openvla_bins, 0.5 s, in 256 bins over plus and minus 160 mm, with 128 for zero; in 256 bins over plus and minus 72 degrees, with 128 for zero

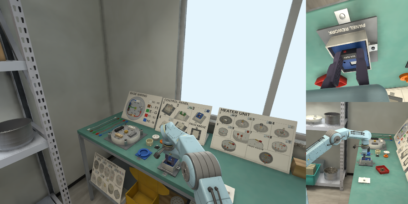R 86 339 807, 0 95 32, -83 -18 53, 27. Base. Camera 1474, 0 -95 -31

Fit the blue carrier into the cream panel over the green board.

128 138 131 128 128 128 0 128 128 128
